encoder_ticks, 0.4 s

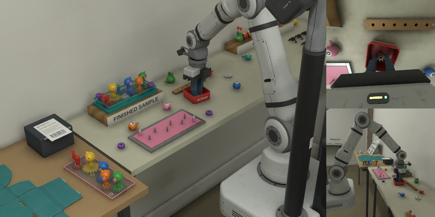R joints 11 21 113 2 46 -17, 524 -68 26, 1 0 -100, 9 -100 0, 23. Torso joints 341. Camera -601 1118 945, 64 -57 -52, -68 -73 -3
2173,2283,3335,2067,2569,1852,23,341

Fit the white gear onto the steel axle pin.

2182,2244,3292,2062,2656,1849,50,341
